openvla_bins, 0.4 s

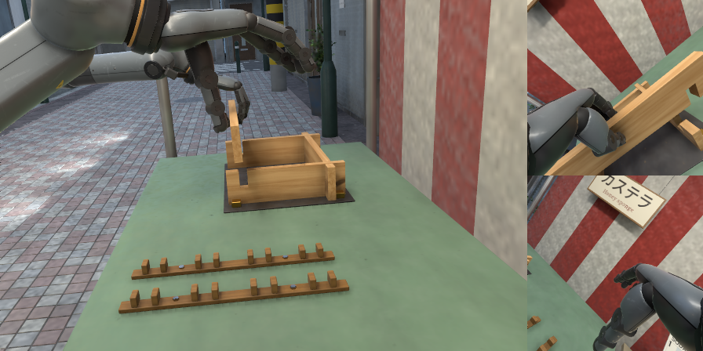R -8 -102 569, 53 73 43, 77 -63 13, 96, tips 17 -13 122, 29 106 123, 6 107 125, -18 107 121. L -70 -139 1157, 28 91 31, -96 28 5, 12, tips 17 -28 123, 24 -57 124, 6 -57 124, -14 -57 120. Base. Camera 1196, -7 -95 -30

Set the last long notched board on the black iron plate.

128 128 128 128 128 128 255 128 128 128 128 128 128 128 128 128 128 128 128 135 140 157 128 128 130 1 128 128 128 128 128 128 128 128 128 128 128 128 128 128 128
